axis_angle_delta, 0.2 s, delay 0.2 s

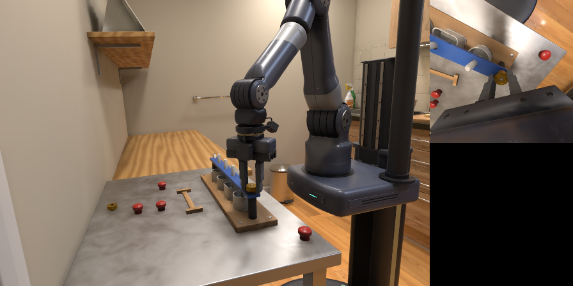R 401 154 103, 0 0 -100, -67 74 0, 27. Base. Camera 644 725 342, -26 -95 -20, -96 27 -6

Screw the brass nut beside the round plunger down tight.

position: 0.0 0.0 0.0; rotation: 0.00 0.00 -1.00 52.5; gripper: 1.5
base: 0.0 0.0 0.0
